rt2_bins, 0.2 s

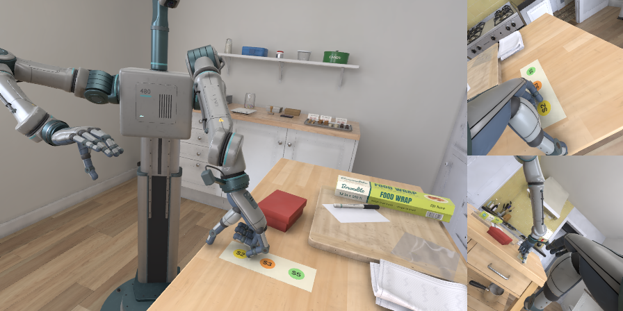R 500 -82 123, 37 60 -71, 37 61 70, 93, tips 15 -10 122, 21 103 119, 4 105 123, -13 105 119, -28 102 98. L 688 222 3, 4 -28 -96, -46 -86 23, 52, tips 16 11 121, 17 -76 104, 6 -36 87, -9 -32 78, -18 -32 70. Camera 1192 103 382, -94 17 -30, 15 98 10

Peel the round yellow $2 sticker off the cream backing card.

0 128 128 128 128 128 128 0 128 128 128 128 128 128 128 128 128 128 128 128 128 128 128 125 123 128 128 128 128 110 128 128 128 128 128 128 128 128 128 128 128 128 128 128 128
